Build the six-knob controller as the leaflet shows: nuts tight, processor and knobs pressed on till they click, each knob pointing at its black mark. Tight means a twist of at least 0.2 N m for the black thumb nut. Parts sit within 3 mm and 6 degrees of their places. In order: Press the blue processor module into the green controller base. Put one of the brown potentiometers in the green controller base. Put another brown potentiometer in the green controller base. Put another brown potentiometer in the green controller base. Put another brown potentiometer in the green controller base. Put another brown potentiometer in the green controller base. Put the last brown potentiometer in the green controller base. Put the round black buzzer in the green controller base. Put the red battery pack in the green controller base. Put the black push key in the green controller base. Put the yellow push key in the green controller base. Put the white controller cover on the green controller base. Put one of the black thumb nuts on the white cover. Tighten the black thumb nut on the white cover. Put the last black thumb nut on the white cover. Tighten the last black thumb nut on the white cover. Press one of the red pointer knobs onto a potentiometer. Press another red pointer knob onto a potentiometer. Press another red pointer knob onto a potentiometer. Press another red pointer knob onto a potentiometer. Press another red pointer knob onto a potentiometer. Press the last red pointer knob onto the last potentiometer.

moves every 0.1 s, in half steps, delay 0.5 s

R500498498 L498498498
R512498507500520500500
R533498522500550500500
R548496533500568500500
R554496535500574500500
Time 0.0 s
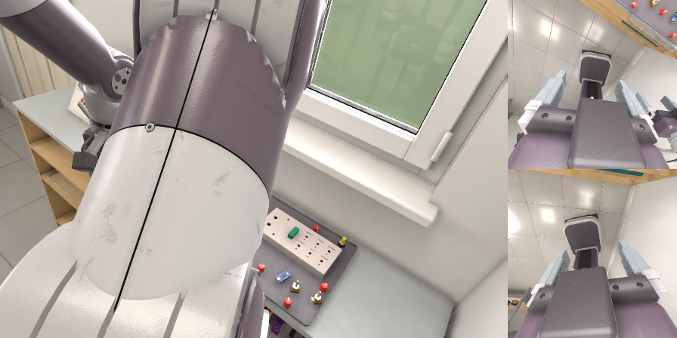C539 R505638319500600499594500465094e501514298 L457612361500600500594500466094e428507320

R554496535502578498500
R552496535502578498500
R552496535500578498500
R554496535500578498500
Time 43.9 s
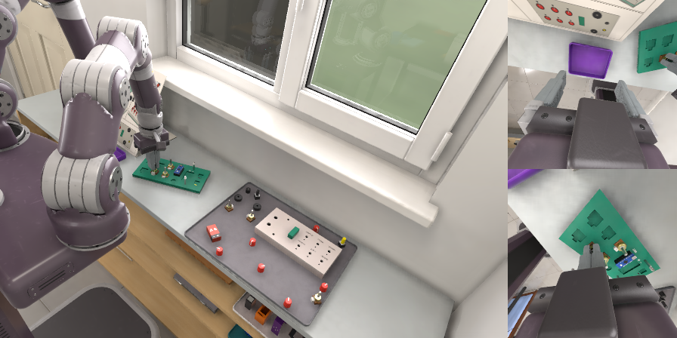C539 R442683463500600500573500568005e442568425 L398664481500600501580500440094e387543456

R500502498500500500509
hold
hold
R500480496
R500450496
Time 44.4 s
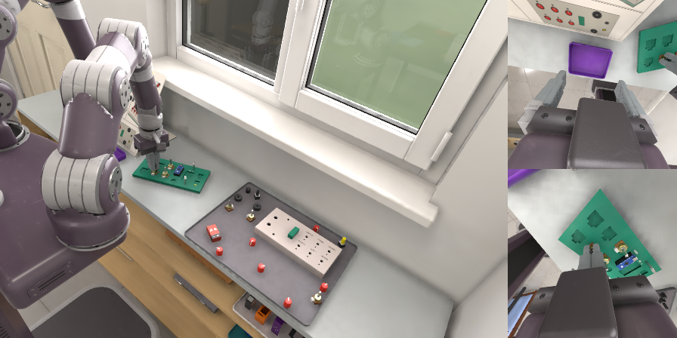C539 R442684463500600500573500568005e442568425 L398664481500600501580500440094e387543456

R521434487
R558436471500496500500
R591454455500494500500
R609480446500494500500
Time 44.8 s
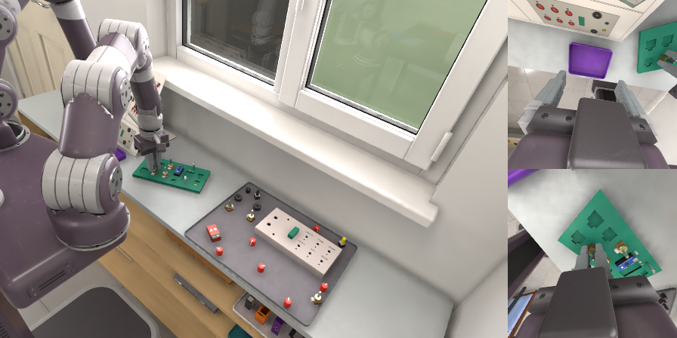C539 R442684463500600500573500568014e442568424 L398664481500600501580500440094e387543456

R615496442498494500500
R617502443498492500500
R617504443498492498500
R620504441498494498500
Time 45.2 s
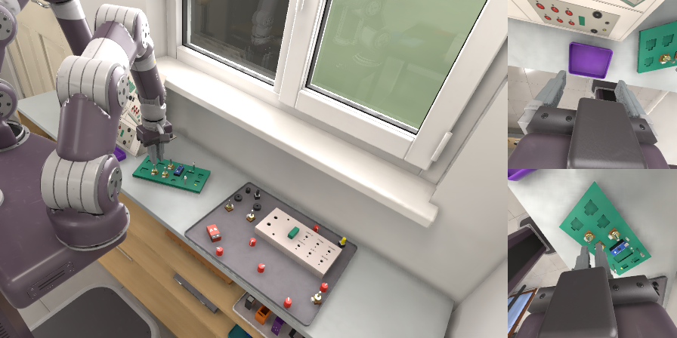C539 R450672460500600501572500569014e449557417 L398664481500600501580500440094e387543456

R617504443500494498500
R615506444500494498500
R597516453498496498500
R566530466498496498500
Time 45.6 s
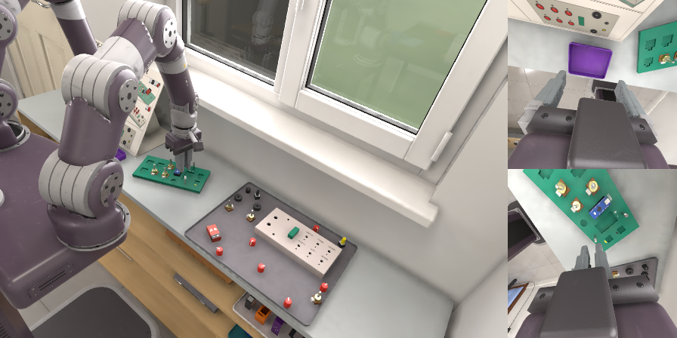C539 R475671448498600500568501573014e464555411 L398664481500600501580500440094e387543456

R535528482
R514514493
hold
hold
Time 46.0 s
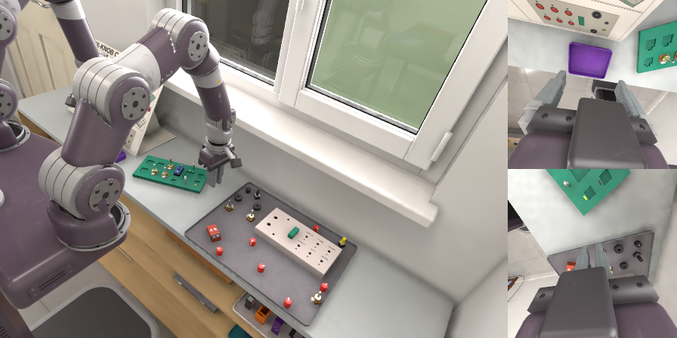C539 R496672437498600500566501576014e475556406 L398664481500600501580500440094e387543456

hold
hold
hold
R498500500
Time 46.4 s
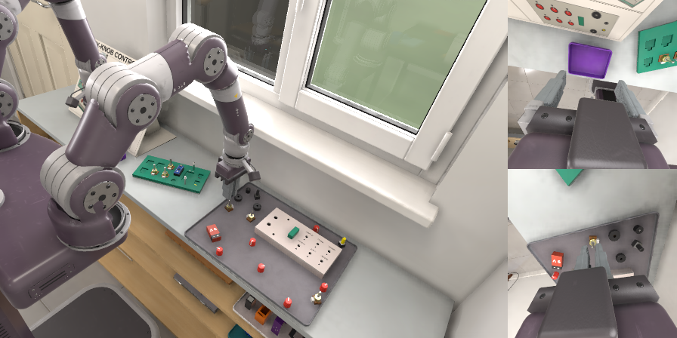C539 R506677433498600500564501577014e482561405 L398664481500600501580500440094e387543456

hold
hold
hold
R500514498500500500506
R500530498
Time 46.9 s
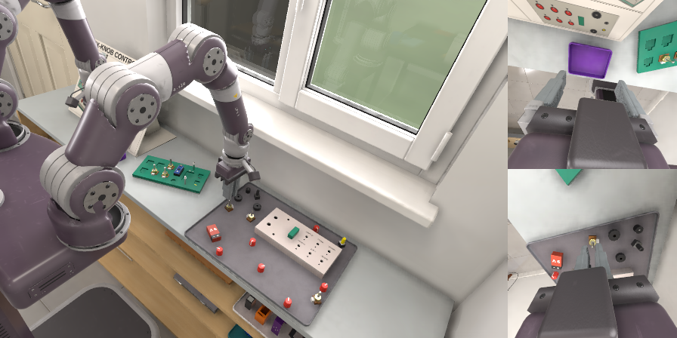C539 R506677433499600500564501577014e482561405 L398664481500600501580500440094e387543456

R500538498
R500534498
R498522498
hold
hold
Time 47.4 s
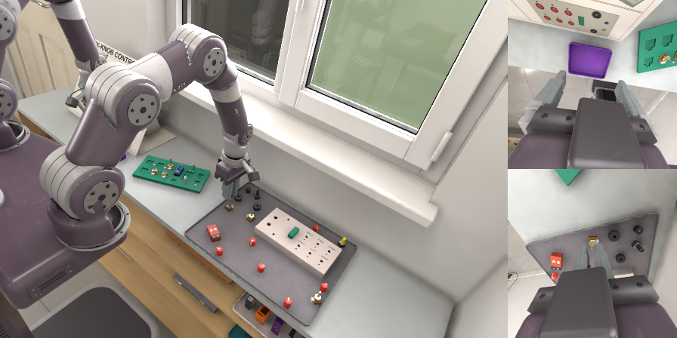C539 R506680433499600499564501577020e483563406 L398664481500600501580500440094e387543456

hold
R500498500500502498480
hold
hold
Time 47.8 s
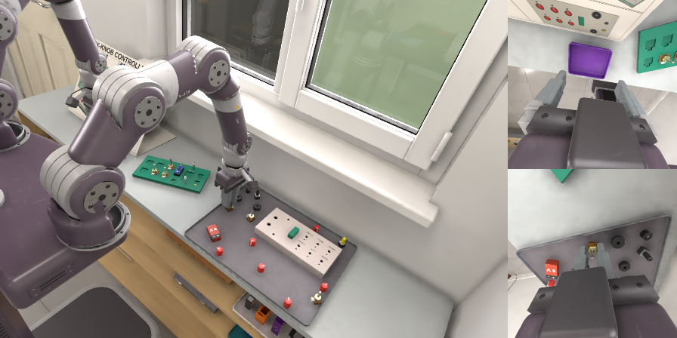C539 R506686433499600499564501577020e484567408 L398664481500600501580500440094e387543456

hold
R498480498 L488498507
R498446498 L467498524
R490426505500516500500 L452500535
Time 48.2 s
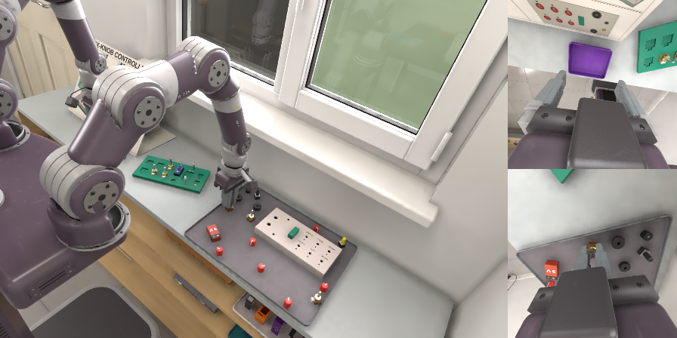C539 R506686433500600499565501576005e484567408 L398664481500600501580500440094e387543456

R471424516500548500500 L448500539
R450440529500572502500 L458500530500498502500
R436462540500580502500 L479498513
R429480546500582502500 L494498502
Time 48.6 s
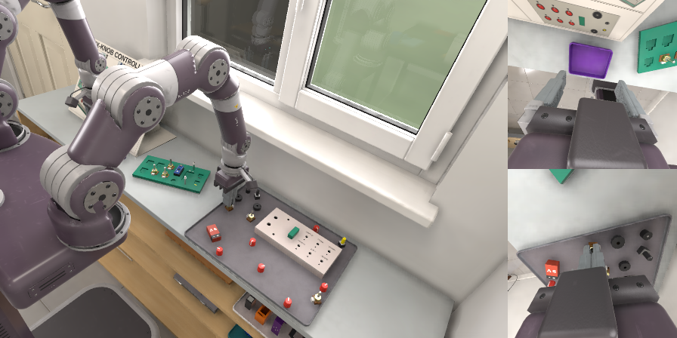C539 R506684433500600499565501576005e484566407 L398664481500600501580500440094e386543456

R427490546500580502500
R425494548502582502500
R423494548502582502500
R423494548502582502500
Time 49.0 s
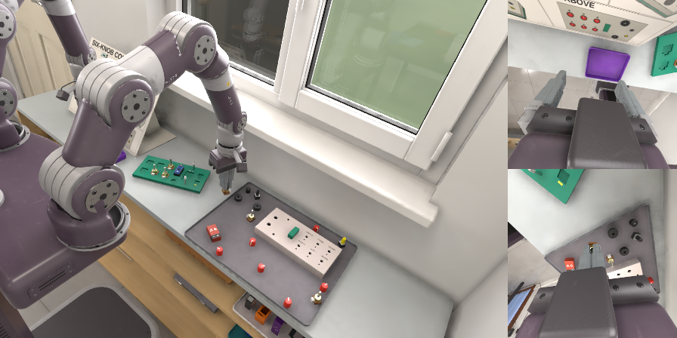C539 R498669438501600500589500546005e474554405 L387664489500600500580500440094e380544461

R423494548502582500500
R423496548502582500500
R425496548502582502500
R425496548502582502500
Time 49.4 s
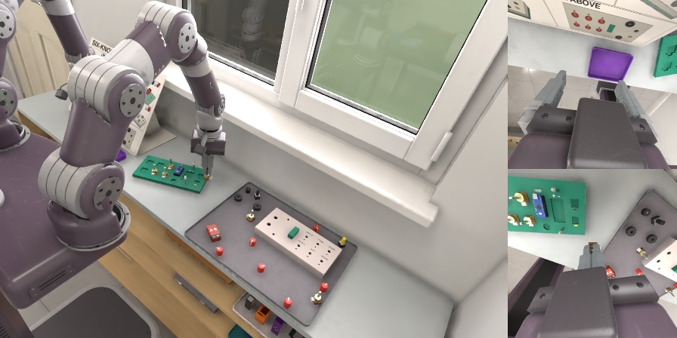C539 R485667447501600499600499495005e466554409 L387664489500600500580500440094e380544461

R425498548502582502500
R425506546502582502500
R429520544504582502500
R448538533504566500500
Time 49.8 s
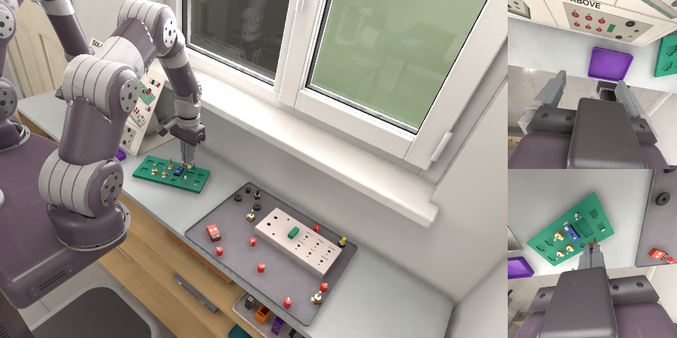C539 R467666459501600500574499433005e454556416 L387664489500600500580500440094e380544461

R473558516502536500500
R492560504502514502500
R500544498
R500524498502502500500
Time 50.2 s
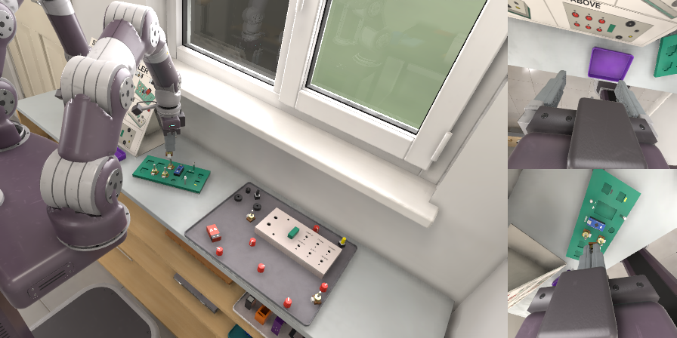C539 R451667470501600499522499402005e446561422 L387664489500600500580500440094e380544461

R498512498
hold
hold
hold
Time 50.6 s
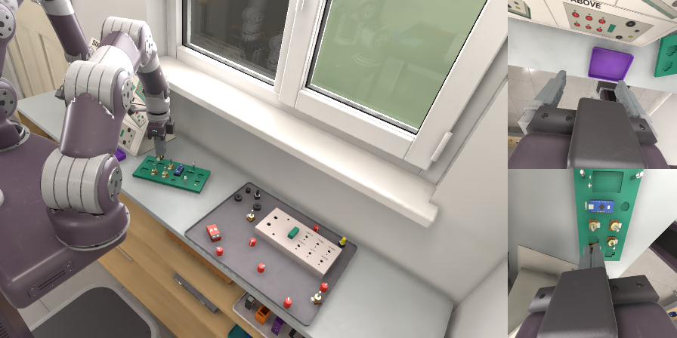C539 R446678473501600500498500400005e444570426 L387664489500600500580500440094e380544461

hold
hold
R502498496
hold
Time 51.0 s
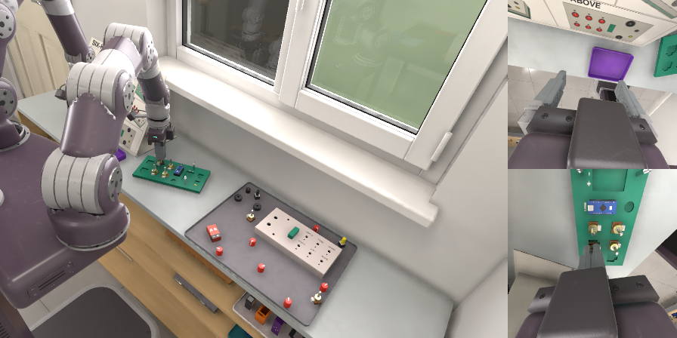C539 R446681473501600501497501400005e444571427 L387664489500600500580500440094e380544461

hold
R500498496
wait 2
R500504498
R500510498500498500500
R500510498
R500508498500500500500
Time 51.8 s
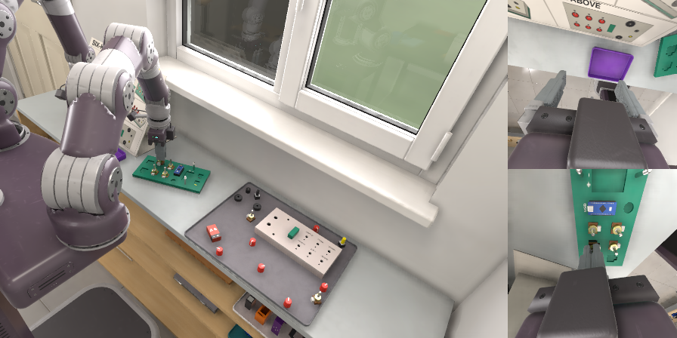C539 R446681473501600501497501400005e444571427 L387664489500600500580500440094e380544461

R500508498
R500508498
hold
R500502498
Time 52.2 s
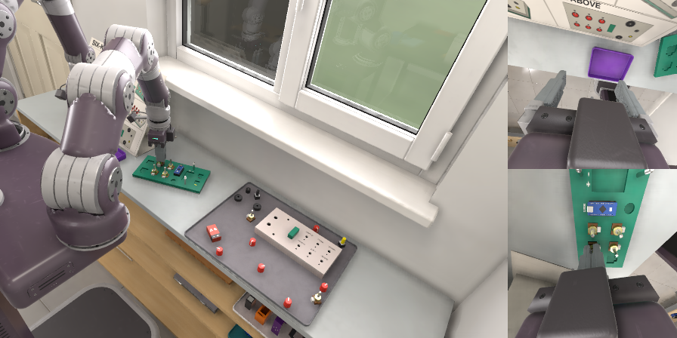C539 R446683473501600500498500400005e444572427 L387664489500600500580500440094e380544461

hold
hold
R500502498500500500515
R500502498500500500509
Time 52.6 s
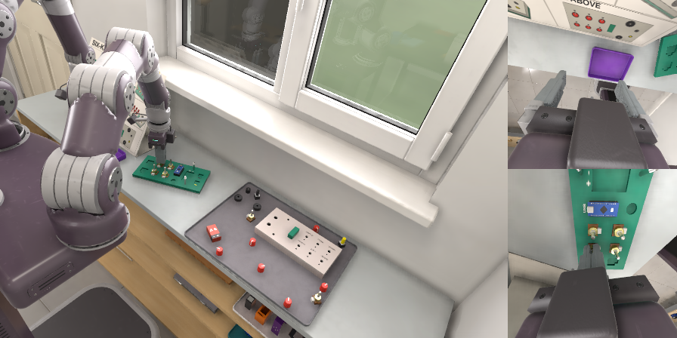C539 R446684473501600500498500400005e444574428 L387664489500600500580500440094e380544461

hold
hold
R502478496
R502446496
R525430481500502500500
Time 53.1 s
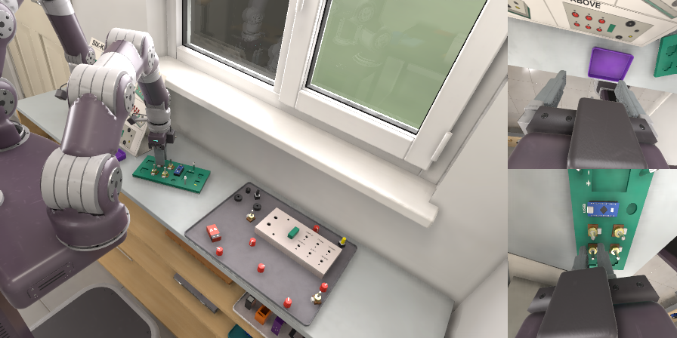C539 R446685473501600500498500400014e444574428 L387664489500600500580500440094e380544461

R565436458500506500500
R598458437500506500500
R614482426500506500500
R619498423498508500500
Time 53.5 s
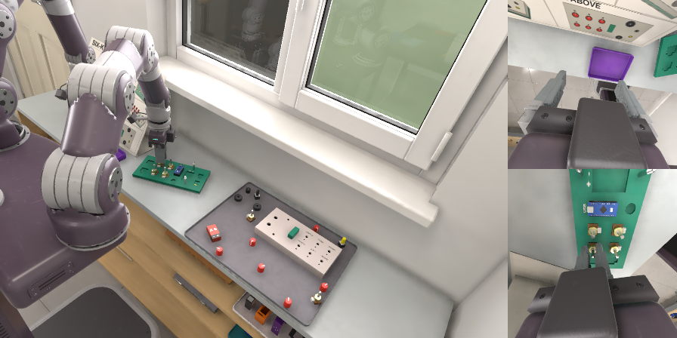C539 R447680473501600500498500400014e444570426 L387664489500600500580500440094e380544461

R617502423498508500500
R618502425498508500500
R619504423498508498500
R621504423498506498500
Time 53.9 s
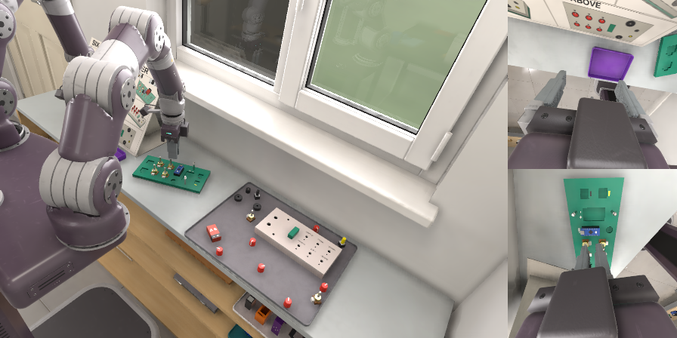C539 R462670464500600501495501400014e451561420 L387664489500600500580500440094e380544461

R619502423498506498500
R619504423498508498500
R616506424498508498500
R600514436498506498500
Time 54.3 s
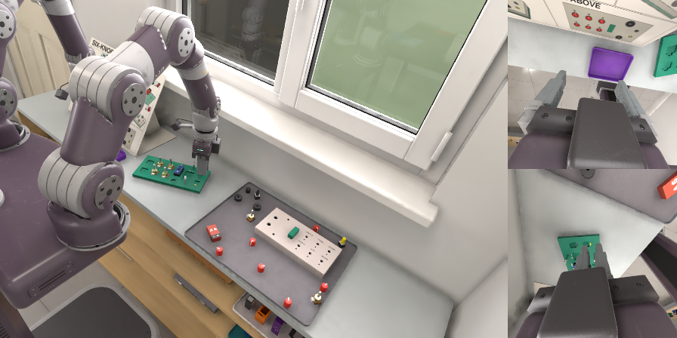C539 R490671446499600500488500401014e470557409 L387664489500600500580500440094e380544461

R569528456500504498500
R538530474
hold
R502502496498500498500
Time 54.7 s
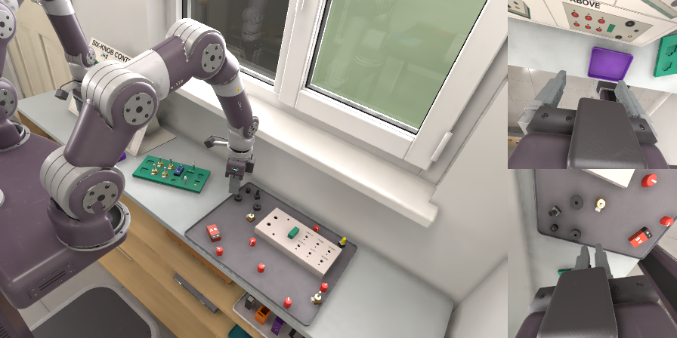C539 R515672429499600500483500401014e485559400 L387664489500600500580500440094e380544461

hold
hold
R500516500500500500506
R498532500
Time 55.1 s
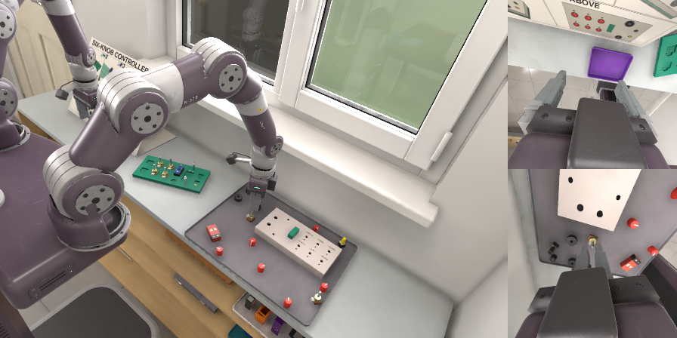C539 R525677423499600500481500402014e492564397 L387664489500600500580501440094e380544461

R498538500
R500536498
R500520498
hold
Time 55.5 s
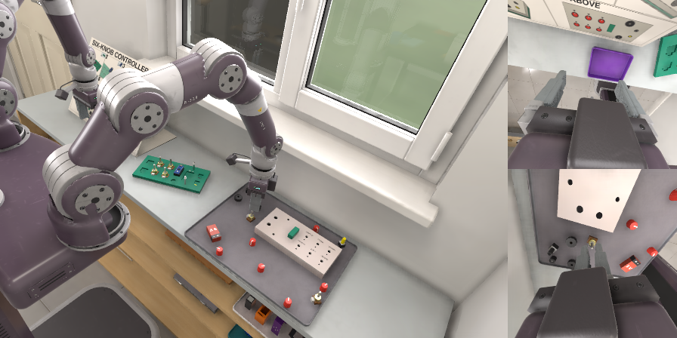C539 R525679423500600499481499402018e493565398 L387664489500600500580500440094e380544461

R498498498
hold
hold
hold
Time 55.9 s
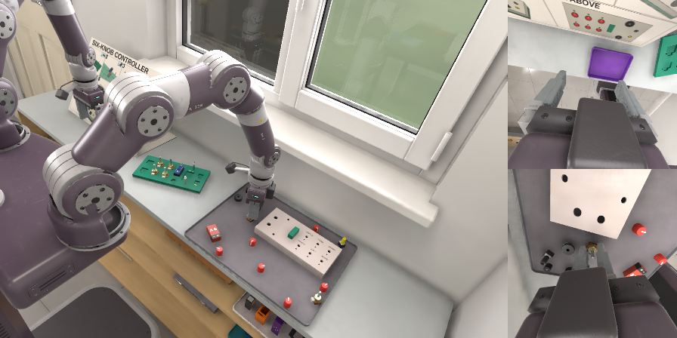C539 R525686423499600499481499402020e495570400 L387664489500600500580501440094e380544461

R498498500
hold
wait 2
R498498500500500500480
hold
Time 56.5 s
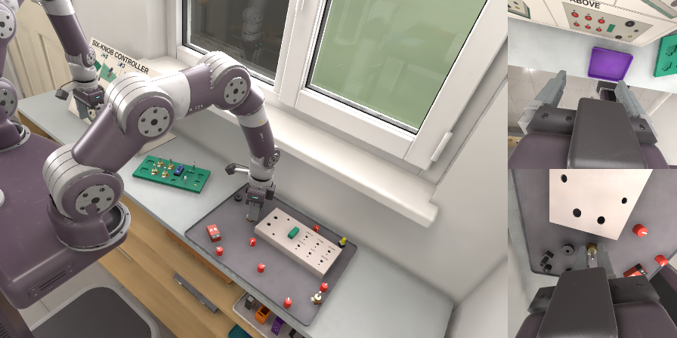C539 R525686423500600499481499402020e495570400 L387664489500600500580501440094e380544461

hold
R500500498
R500482498
R500452498
R484428505500486498500
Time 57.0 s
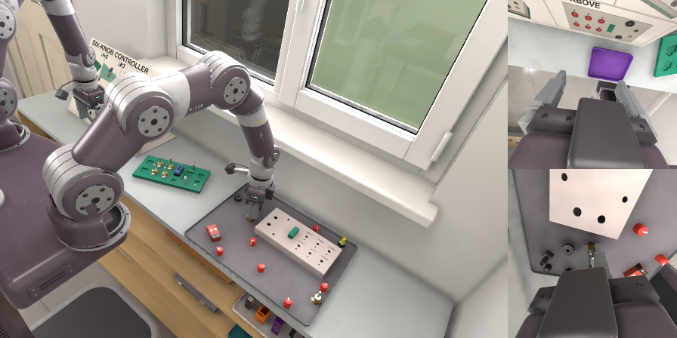C539 R524686423500600499481499402005e494570400 L387664489500600500580501440094e380544461

R455420517500462500500
R426432532500442500500
R403460545500432502500
R389482550498428502500
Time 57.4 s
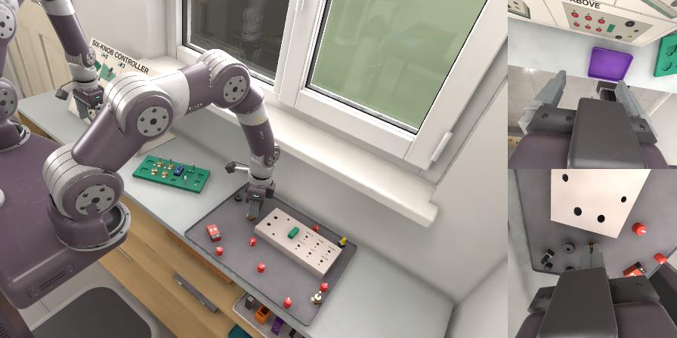C539 R525683423500600499481499402005e494569399 L387664489500600500580501440094e380544461

R383492551498426502500
R383494551500426502500
R381494551500426502500
R383494549500426502500
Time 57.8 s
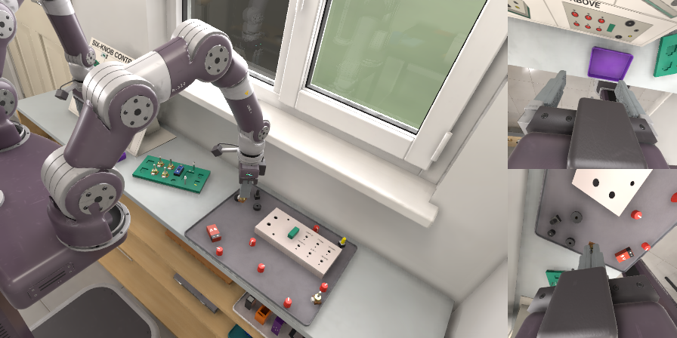C539 R511668430501600500518500402005e481555399 L387664489500600500580501441094e380544461

R383496549500426504500
R383496551500426504500
R383496551502426502500
R383494551502426502500
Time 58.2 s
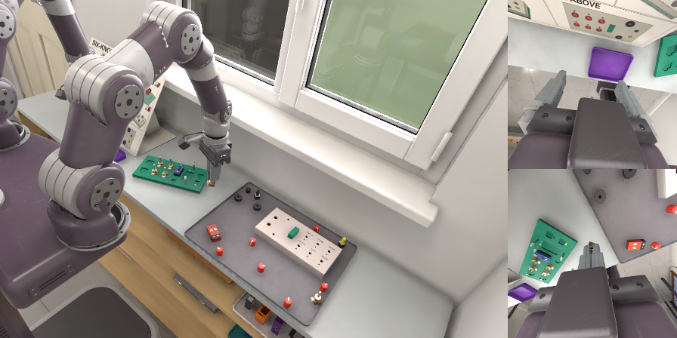C539 R486667441502600499567498426005e467552406 L387664489500600500580501440094e380544461

R383496549500426502500
R387508548500426502500
R397526544500428502500
R426544532502446502500
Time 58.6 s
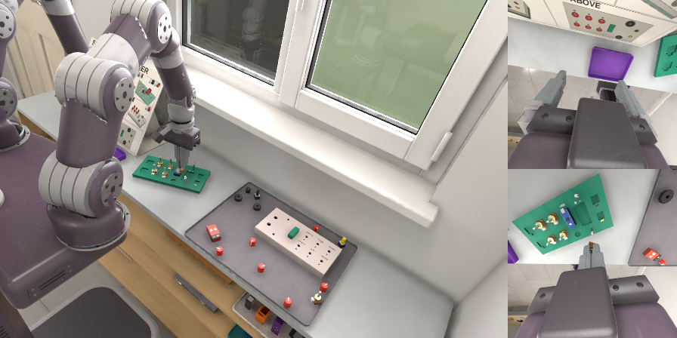C539 R462666453501600499596498471005e452553412 L387664489500600500580501440094e380544461

R463558516502474502500
R490554503502492502500
R498542498
R500524496
